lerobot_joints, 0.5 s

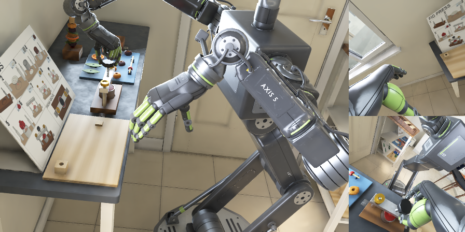R joints 112 38 -124 77 -42 102 48, 435 -260 161, -2 -3 -100, -95 30 1, 23, tips 14 21 124, 15 72 126, 6 45 63, -10 42 56, -22 41 51. L joints 99 80 -60 117 87 -94 36, 407 359 325, 0 -1 -100, -100 0 0, 96, tips 15 12 123, 21 -106 124, 4 -106 125, -13 -107 122, -28 -104 102. Torso joints 434. Base. Camera 613 987 806, -28 -78 -56, -96 26 13
{"right_j1.pos": 112.3, "right_j2.pos": 38.3, "right_j3.pos": -123.7, "right_j4.pos": 77.1, "right_j5.pos": -41.7, "right_j6.pos": 102.4, "right_j7.pos": 48.4, "right_grip.pos": 23, "right_thumb_x.pos": 14.2, "right_thumb_y.pos": 21.0, "right_thumb_z.pos": 124.4, "right_index_x.pos": 15.0, "right_index_y.pos": 71.9, "right_index_z.pos": 125.5, "right_middle_x.pos": 6.2, "right_middle_y.pos": 45.0, "right_middle_z.pos": 62.7, "right_ring_x.pos": -10.1, "right_ring_y.pos": 42.4, "right_ring_z.pos": 56.1, "right_little_x.pos": -21.7, "right_little_y.pos": 41.4, "right_little_z.pos": 51.3, "left_j1.pos": 99.2, "left_j2.pos": 79.5, "left_j3.pos": -60.2, "left_j4.pos": 116.7, "left_j5.pos": 86.8, "left_j6.pos": -94.0, "left_j7.pos": 35.9, "left_grip.pos": 100, "left_thumb_x.pos": 15.1, "left_thumb_y.pos": 12.0, "left_thumb_z.pos": 123.1, "left_index_x.pos": 21.1, "left_index_y.pos": -105.7, "left_index_z.pos": 124.2, "left_middle_x.pos": 4.0, "left_middle_y.pos": -106.2, "left_middle_z.pos": 125.3, "left_ring_x.pos": -12.5, "left_ring_y.pos": -106.9, "left_ring_z.pos": 121.5, "left_little_x.pos": -28.1, "left_little_y.pos": -104.4, "left_little_z.pos": 102.2, "t1.pos": 434.3, "forward.pos": 0.0, "left.pos": 0.0, "turn_left.pos": 0.0}

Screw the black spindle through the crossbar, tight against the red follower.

{"right_j1.pos": 117.5, "right_j2.pos": 58.3, "right_j3.pos": -124.3, "right_j4.pos": 92.7, "right_j5.pos": -39.7, "right_j6.pos": 70.6, "right_j7.pos": 99.8, "right_grip.pos": 8, "right_thumb_x.pos": 17.9, "right_thumb_y.pos": 40.2, "right_thumb_z.pos": 119.5, "right_index_x.pos": 16.9, "right_index_y.pos": 55.3, "right_index_z.pos": 121.5, "right_middle_x.pos": 6.2, "right_middle_y.pos": 45.0, "right_middle_z.pos": 62.6, "right_ring_x.pos": -10.6, "right_ring_y.pos": 42.0, "right_ring_z.pos": 56.5, "right_little_x.pos": -21.1, "right_little_y.pos": 40.7, "right_little_z.pos": 51.4, "left_j1.pos": 99.1, "left_j2.pos": 79.5, "left_j3.pos": -60.2, "left_j4.pos": 116.6, "left_j5.pos": 86.7, "left_j6.pos": -93.9, "left_j7.pos": 35.9, "left_grip.pos": 100, "left_thumb_x.pos": 15.1, "left_thumb_y.pos": 12.0, "left_thumb_z.pos": 123.1, "left_index_x.pos": 21.1, "left_index_y.pos": -105.6, "left_index_z.pos": 124.2, "left_middle_x.pos": 4.0, "left_middle_y.pos": -106.2, "left_middle_z.pos": 125.3, "left_ring_x.pos": -12.5, "left_ring_y.pos": -106.9, "left_ring_z.pos": 121.5, "left_little_x.pos": -28.1, "left_little_y.pos": -104.4, "left_little_z.pos": 102.2, "t1.pos": 434.9, "forward.pos": 0.0, "left.pos": 0.0, "turn_left.pos": 0.0}
